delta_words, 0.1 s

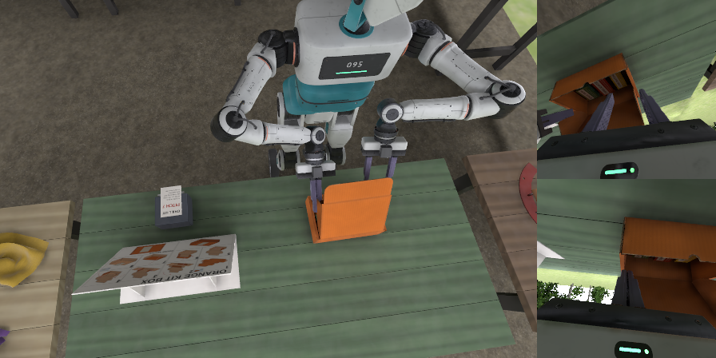R 184 946 246, 9 57 -82, 100 -3 9, 2. L 388 892 324, 7 80 -59, 99 -13 -6, 60. Base. Camera 1053, 1 94 35, 100 -1 0

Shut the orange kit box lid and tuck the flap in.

R right 0 tipaway 0 close 2 L left 20 up 49 away 19 tipaway 13 cw 16 tipright 7 B500500500
